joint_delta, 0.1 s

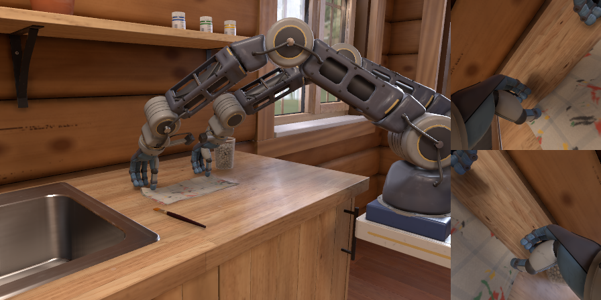R joints -38 57 16 63 -58 48 81, 740 316 21, 0 -1 -100, 100 -3 0, 32, tips 12 17 104, 18 62 105, 4 62 106, -10 62 102. L joints 41 50 0 76 46 35 -77, 745 500 20, 0 -1 -100, -100 4 0, 32, tips 13 -17 104, 18 -62 105, 3 -62 105, -11 -62 102. Torso joints 534. Camera -30 964 292, 70 -68 -20, -70 -72 0

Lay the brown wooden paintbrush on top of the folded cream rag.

R508514506466509509472501t500500501i500501500m500500500r500501500 L485512490469490511526501t500501500i500500501m500500500r500499500
